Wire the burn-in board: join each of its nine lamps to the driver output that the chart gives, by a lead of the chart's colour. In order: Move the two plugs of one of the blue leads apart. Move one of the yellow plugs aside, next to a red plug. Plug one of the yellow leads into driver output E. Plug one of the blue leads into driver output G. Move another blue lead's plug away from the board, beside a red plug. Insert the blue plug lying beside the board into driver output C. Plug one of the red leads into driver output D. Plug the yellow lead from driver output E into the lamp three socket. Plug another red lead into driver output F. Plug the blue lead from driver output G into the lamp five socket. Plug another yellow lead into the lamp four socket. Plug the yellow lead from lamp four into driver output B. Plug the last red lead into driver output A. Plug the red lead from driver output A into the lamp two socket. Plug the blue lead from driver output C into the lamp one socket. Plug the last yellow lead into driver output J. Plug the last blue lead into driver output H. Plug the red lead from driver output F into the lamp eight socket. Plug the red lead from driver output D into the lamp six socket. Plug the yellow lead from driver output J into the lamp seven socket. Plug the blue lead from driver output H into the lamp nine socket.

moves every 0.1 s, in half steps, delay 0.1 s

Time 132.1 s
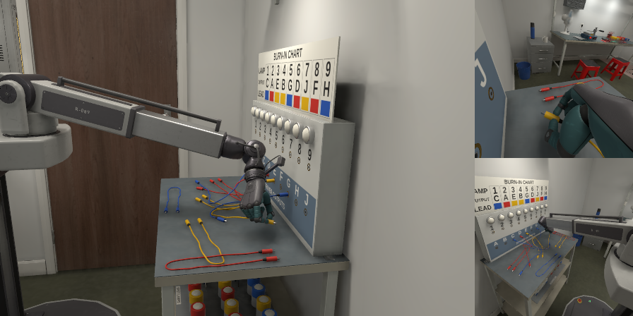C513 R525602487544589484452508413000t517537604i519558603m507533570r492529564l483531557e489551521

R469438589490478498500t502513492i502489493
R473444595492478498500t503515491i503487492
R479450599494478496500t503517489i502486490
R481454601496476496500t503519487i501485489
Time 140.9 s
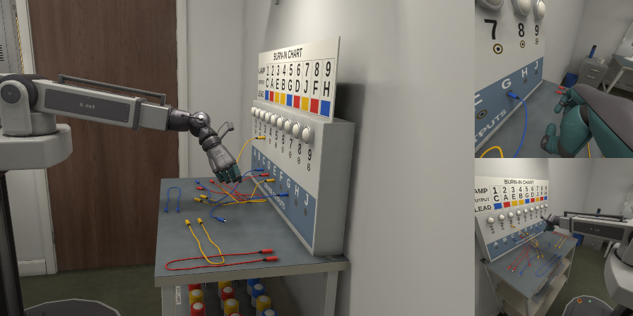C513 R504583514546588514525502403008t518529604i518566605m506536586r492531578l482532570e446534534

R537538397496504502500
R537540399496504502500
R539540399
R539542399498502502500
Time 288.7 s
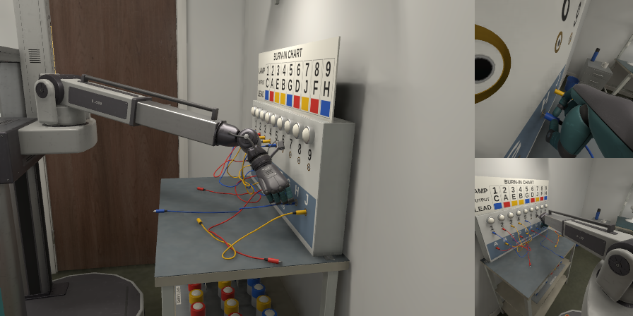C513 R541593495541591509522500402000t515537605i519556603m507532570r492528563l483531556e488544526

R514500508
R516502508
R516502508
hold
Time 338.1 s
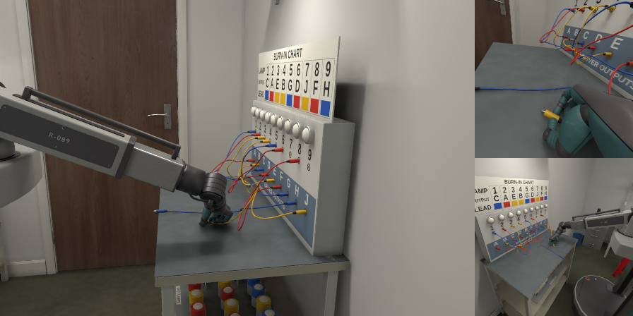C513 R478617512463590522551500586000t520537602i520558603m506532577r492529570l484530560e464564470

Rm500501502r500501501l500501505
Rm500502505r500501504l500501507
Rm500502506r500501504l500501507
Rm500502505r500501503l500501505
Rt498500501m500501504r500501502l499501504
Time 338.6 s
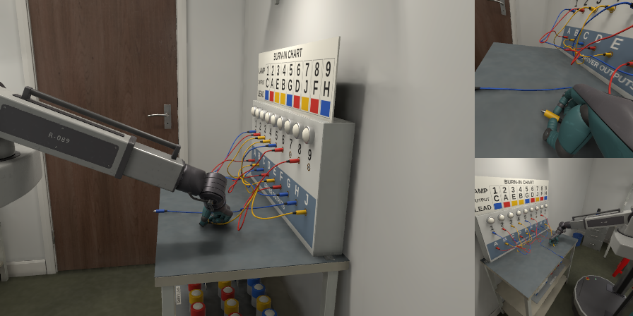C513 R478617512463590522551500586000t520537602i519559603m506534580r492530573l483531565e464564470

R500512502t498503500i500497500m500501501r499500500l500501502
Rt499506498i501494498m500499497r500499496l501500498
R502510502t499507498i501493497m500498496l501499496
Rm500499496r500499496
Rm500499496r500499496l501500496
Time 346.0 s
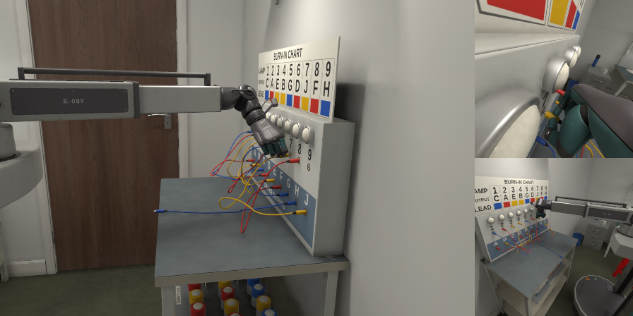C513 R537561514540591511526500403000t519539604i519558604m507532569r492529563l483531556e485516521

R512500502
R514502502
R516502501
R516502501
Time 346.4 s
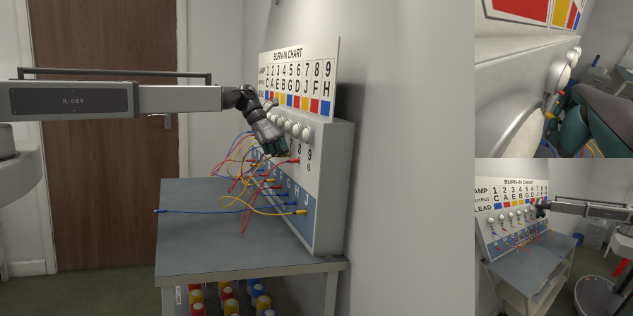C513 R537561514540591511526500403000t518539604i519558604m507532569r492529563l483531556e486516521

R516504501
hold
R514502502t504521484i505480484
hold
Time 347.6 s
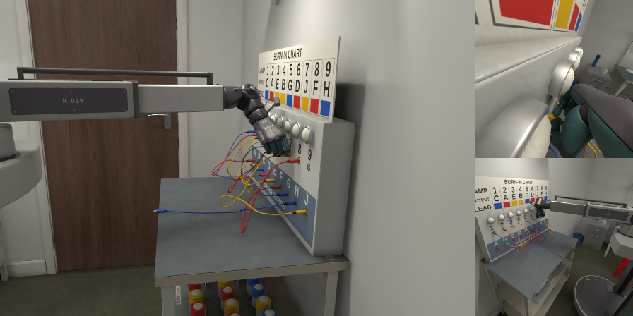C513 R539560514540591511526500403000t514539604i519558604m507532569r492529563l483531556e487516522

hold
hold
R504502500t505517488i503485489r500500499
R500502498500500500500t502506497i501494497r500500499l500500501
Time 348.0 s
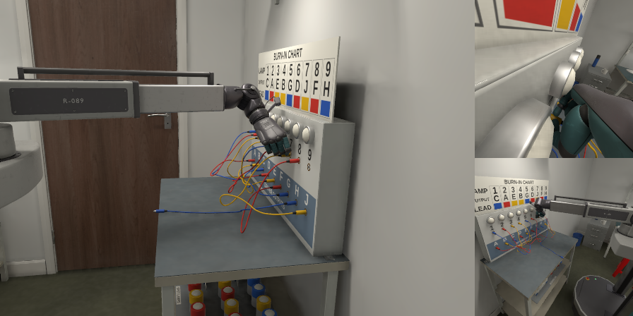C513 R539560514540591511526500403000t514539604i519558604m507532569r492529563l483531556e487516522

R496506496500504496500t500499500i500501500r499500500l499500500
R492508494502508494500r499500500l501500500
R490510494502508492500t499499500r500500499l501500500
R490510494502508494500t499499500i499502501r501500500l501500500
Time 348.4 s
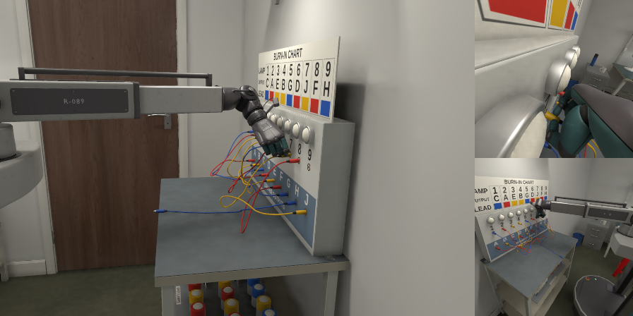C513 R538561514544589510522500403000t515537604i519559604m507532570r492529563l482531555e486517522

Rt499497501i499503501
Rt499494499i498506501m500500503r500500503l500500502
Rt501493499m500501507r499501507l500500509
Rt503500499i501496499m499504517r499503514l500502515
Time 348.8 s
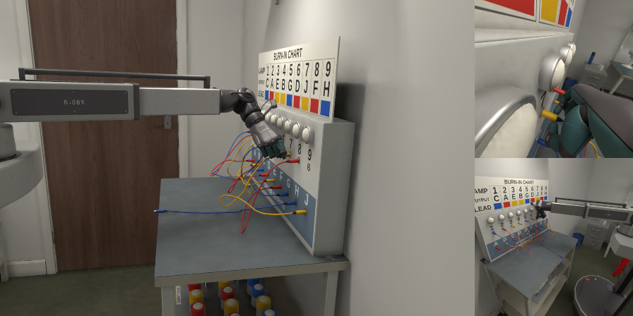C513 R537562513546588509520500402000t514533604i518564605m507532571r492529565l482531557e484518522

Rt503500500i501495499
Rt502500500i501495499
Ri501495499
hold
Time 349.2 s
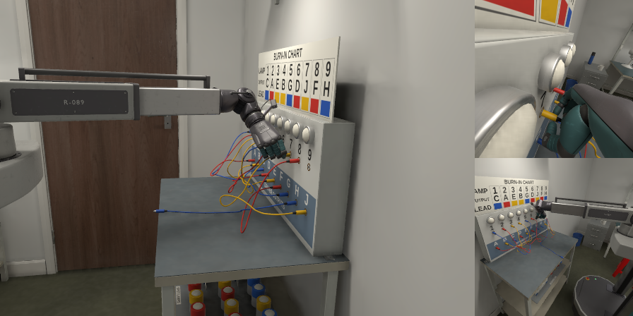C513 R537562513546588509520500402002t518531604i519560604m506536587r491532578l482532570e484518522

Rt500504499i500497499
Rt501512495i502491494m501499497r500499496l501499498
Rt502519490i503485488m501498496l501499496
Rt503522487i504481485m500498496r500499496
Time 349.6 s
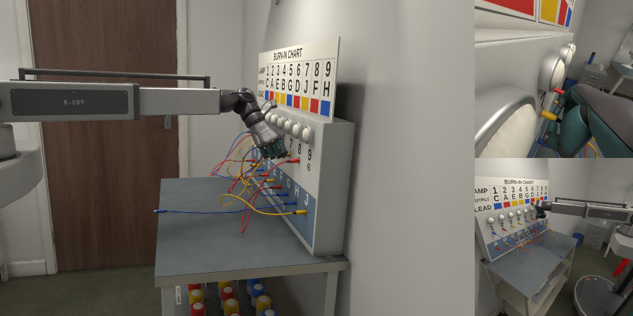C513 R537562513546588509520500402000t518535603i521556603m506535585r492531577l482532569e484518522

Rm500498496r500499496l502499496
Rt503521487m500498496r500499496l502500496
Rm500499496r500499496l501500496
Rm500499496r500499496l501499496
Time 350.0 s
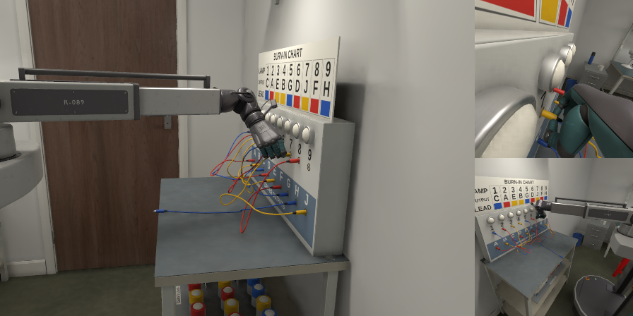C513 R537562513546588509520500402000t517537604i519556603m507533580r492530573l484531563e484518522

Ri505481485m500499496r500499496l500499496
Rm500499496r500499496
R504502498m500499496r500499496
R506502500m500499496r500500496l500501498
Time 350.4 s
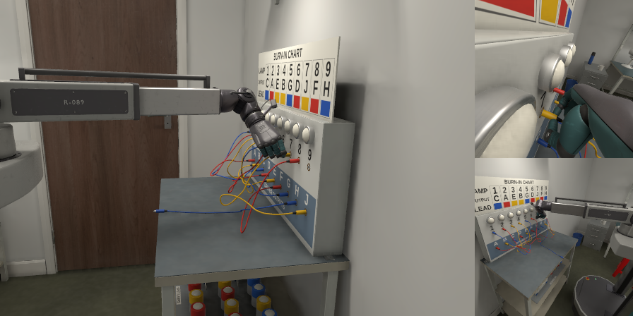C513 R537562513546588509520500402000t517537604i519557603m507532575r492529568l483530559e484518522

R508500500
R512500500m500500497r500500496
R514502502
R516502501
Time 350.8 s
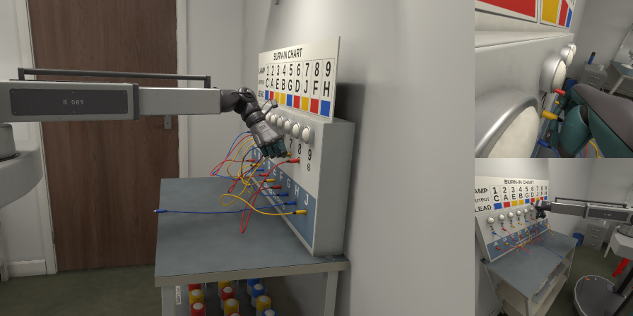C513 R537562513546588509520500402000t516537604i519557603m507531572r492529565l483531557e485518522

R516502501500500500500m500501499
R518504503
R518504503
hold
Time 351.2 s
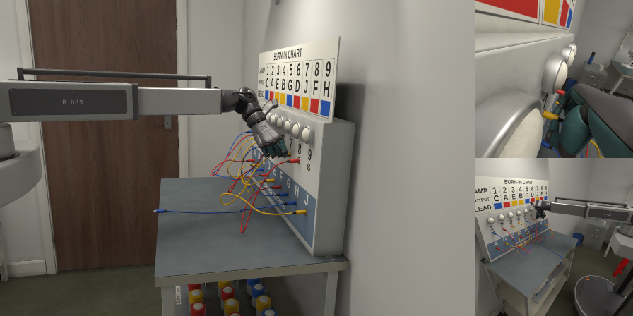C513 R538562513546588509519500402000t515537603i519557603m507532570r492529564l483531556e486518522

hold
R510504502t503510494i502489493r500500499
R506504500t501500500i500500501r500500501
R506504500t500499500i499500500r499500500
Ri499500500r500500499
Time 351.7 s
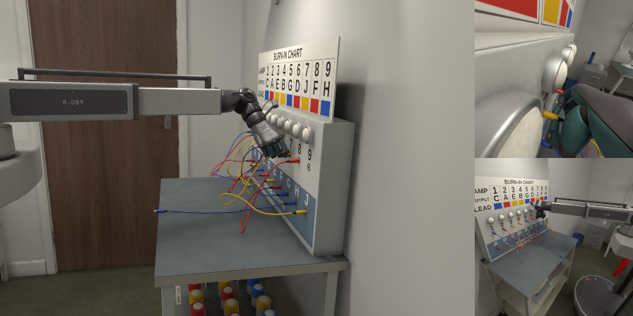C513 R538562514547588509519500402000t515537603i520559604m507532570r492529565l483531556e485519522

Rt500499500i500500499r500500499
R502500498t500498500
Rt500494501i499504500m500500501r500500501l500500501
Rt501491502i498508501m500501508r500500503l500500502
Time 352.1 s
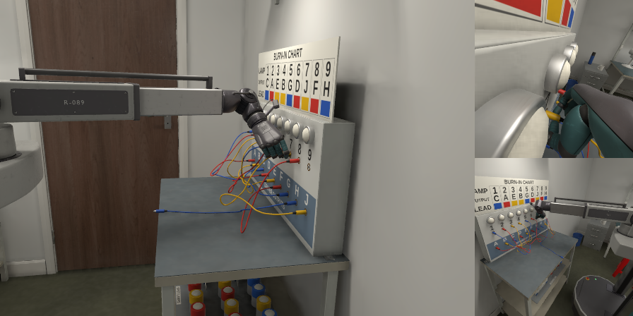C513 R539562514546588509520500402000t515535603i519560604m507532570r492529565l483531557e486518522

Rt502493501m500502510r499502509l500500509
R500500498t502498500i499503501m500501506l500500506
R486492494t502501499m500500506r499501505l500501509
R466482491500496500500i500499500m500501506r500501504
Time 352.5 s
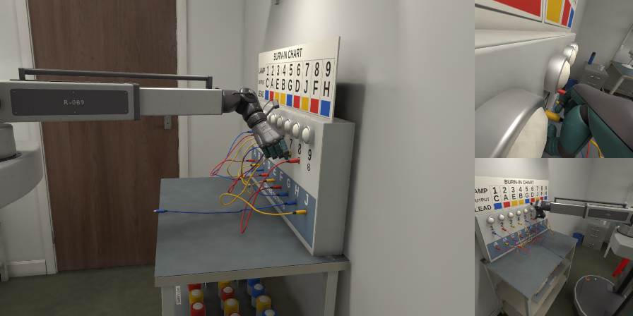C513 R538562513546588509520500402008t516528605i518567605m507534579r491530573l483531564e486518522

R446468488500488500500l500501506
R433454484500480500500r500501503l500501502
R433438484500462500500m499501502l500501502
R440424486500442502500m499501502l500501502
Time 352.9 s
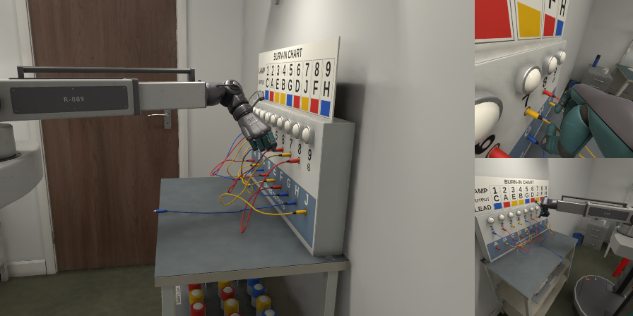C513 R526554511545588514531500405007t517529604i518567605m507534584r491531578l482532569e473513517

R450428490502432502500m500501502
R458442495502428502500m500501501
R458468503502426502500m500501501
R456490507500424502500
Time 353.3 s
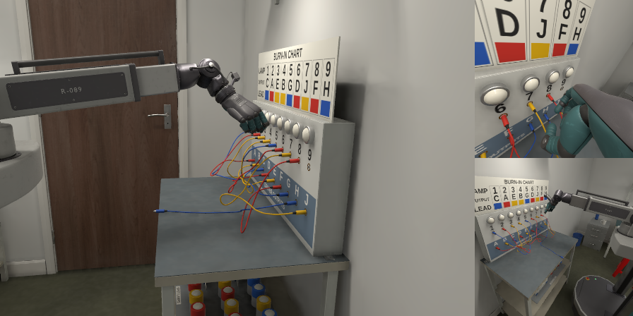C513 R515540511531589534573501431007t517529604i518567605m506535586r491532579l482532570e456501501

R450514512500424504500
R446532516502424504500
R443546518502426504500
R439556520500426504500
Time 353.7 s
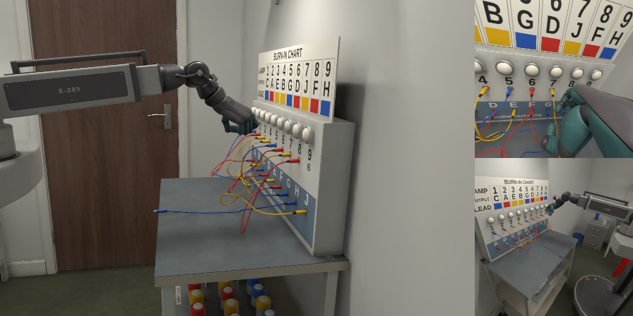C513 R502544515507589545598503479008t517529604i518567605m506536587r491532579l482532570e449502486

R435564522500424504500
R431568522500424504500
R427572522500424502500
R423576522500426502500
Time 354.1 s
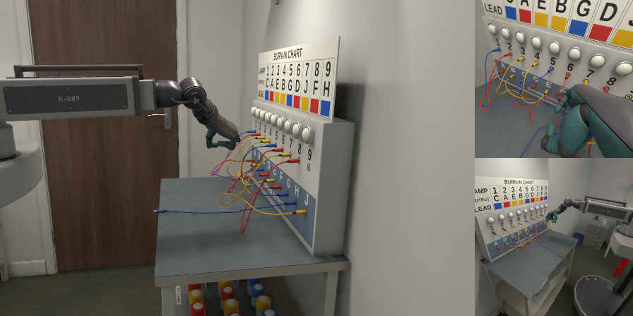C513 R487557519482590541594504533008t517529604i518567605m506536587r491532579l482532570e447512478

R423578522500428502500
R421578523500430500500
R421580523502432500500
R421580523502432502500
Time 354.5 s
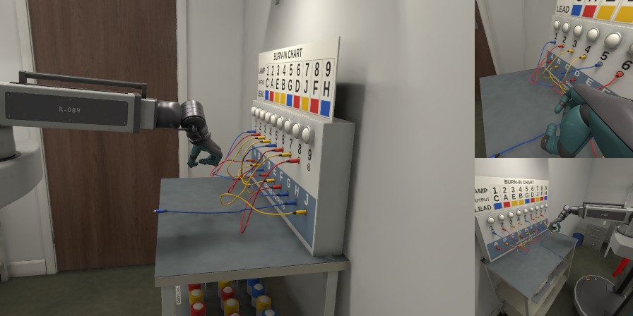C513 R469573524466590526566503575008t517529604i518567605m506536587r491532579l482532570e447524478

R421580523502434502500
R421582523502436500500
R423584520502438500500
R427584518502442502500
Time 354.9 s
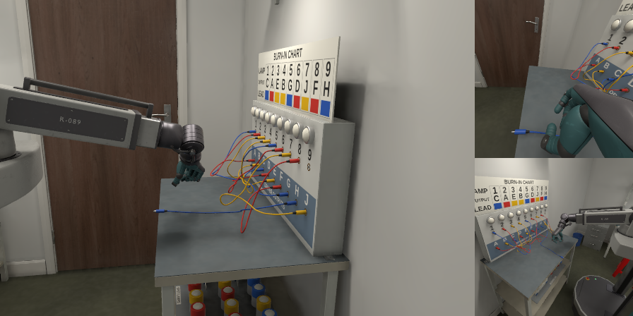C513 R451590528458590510525501597008t517529604i518567605m506536587r491532579l482532570e447538484

R438582514500452502500
R452576512500462502500
R470566507500476502500
R486552502500488502500
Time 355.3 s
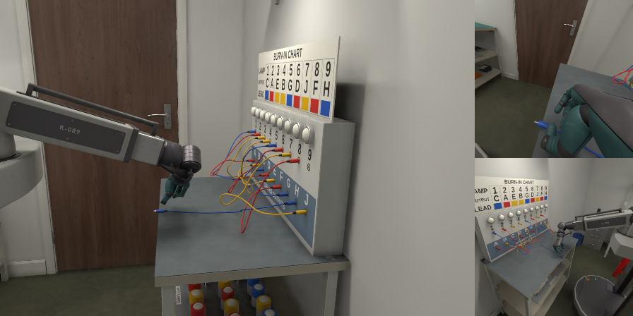C513 R439606530457590497492500600008t517529604i518567605m506536587r491532579l482532570e445552492

R494532500
R500514500500498500500
R502502500
hold
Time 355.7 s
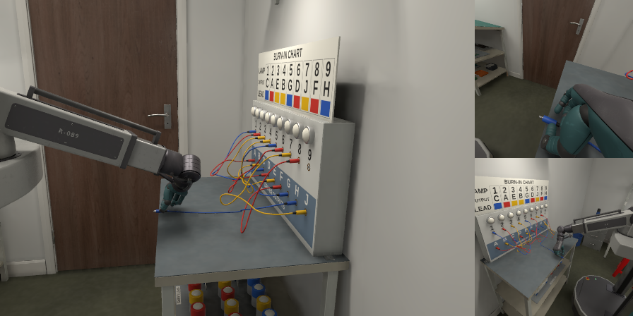C513 R438612530457590495489500599008t517529604i518567605m506536587r491532579l482532570e446559494

hold
R502508500
R502518502t500501500i500499500
R500524502t500502500i500498499r500500499
R500526500t500501500i500499500
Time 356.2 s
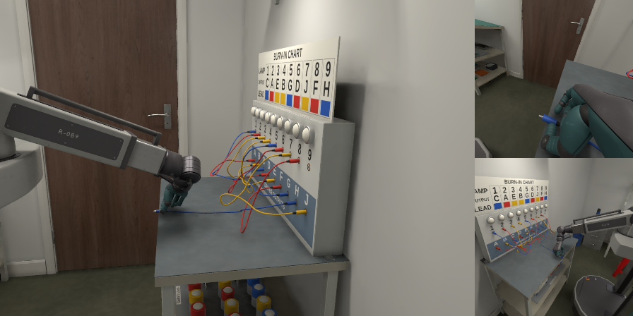C513 R438614531457590495489500599008t517529604i518566605m506536587r491532579l482532570e446560495

R502520500t500502500
R504518498t500505499i501495499m500500499r500499498l500500499
R502514498t501513495i502488494m500499496r500499496l501499497
R502512498t501520491i503481489m500498496l501499496
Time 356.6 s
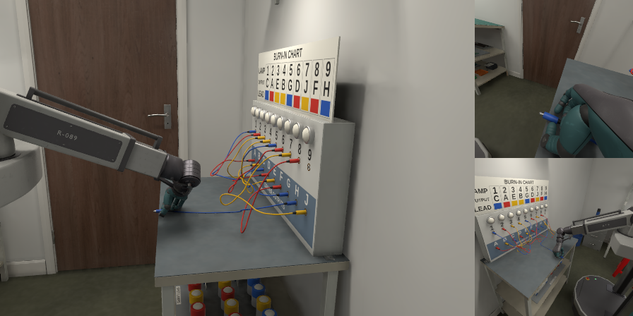C513 R437617531457590495489500599006t518530603i519565604m506536587r491532578l482532570e446563495

R502508500t501519492i503484491m500498496r500499496l502499496
Rt500514496i502490496m500498496r500499496l502500496
R500508502t499509497i500495500m500498496r500499496l501500496
Rt498504499i500500502m500499496r500499496l501499496
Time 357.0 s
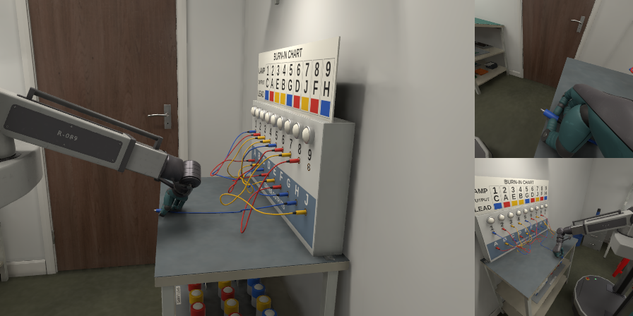C513 R438617531457590495489500599000t520536602i520556600m506534581r492530574l483531565e446563495

Rt497499501i499504503m500499496r500499496l500499496
R500510500t497497501m500499496r500499496
Ri499503502m500500498r500500497l500501501
Rm500501502r500501501l500501505
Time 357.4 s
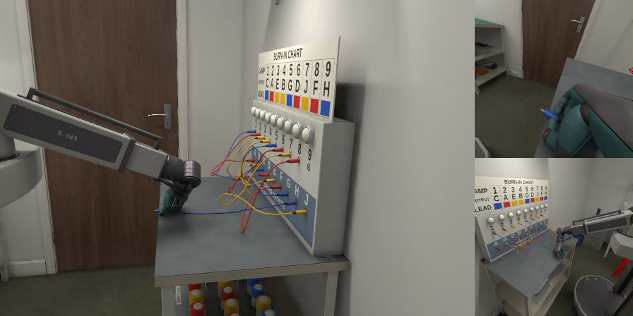C513 R438617531457590495489500599000t520536601i519558602m507532576r492529569l483530559e446563495

Rm500502505r500501503l500501506
Ri499504503m500502506r500501504l500501506
Ri499503503m500502505r500501503l500501505
Rt498501502i500501502
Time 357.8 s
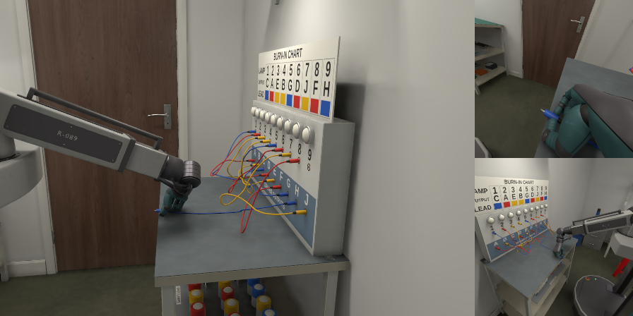C513 R437617531457590495489500599000t520535601i519558601m507534580r492530573l483531564e446563495

R500510500t498504500i500498500m500500498r500499497l500500499
Rt498505499i501496499m500498496r500499496l501499496
Rm500499496r500499496
Rt498506499i501494499m500499496r500499496l501500496
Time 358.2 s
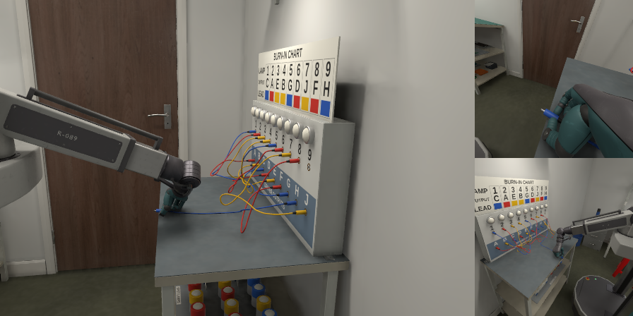C513 R438617531457590495489500599000t520537601i519558602m507534580r492530572l483531563e446563495

Rm500499496r500499496l501500496
Rm500499496r500499496
Rt498506498m500499496r500499496l500500497
R502500500i501494497m500499496r500500496
